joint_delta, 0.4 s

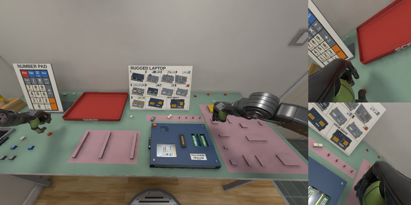R joints 86 79 -85 128 -119 69 -125, 430 -302 910, -1 0 -100, 100 -1 -1, 0, tips 21 44 80, 17 46 124, 6 43 75, -10 41 66, -23 39 59. L joints 55 95 -67 95 78 -45 21, 424 569 855, -3 1 -100, -97 -25 3, 16, tips 18 -25 106, 17 -68 107, 6 -43 74, -10 -41 66, -21 -39 60. Torso joints 342. Base. Head 0 42. Camera 104 1 1318, 74 0 -67, 0 -100 0

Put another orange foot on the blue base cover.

Rt500500501i500502501m500500500r500499501l500500501 L468483472413521565479500t500500500i500501500m500500500r500500500l500500500 B500500500
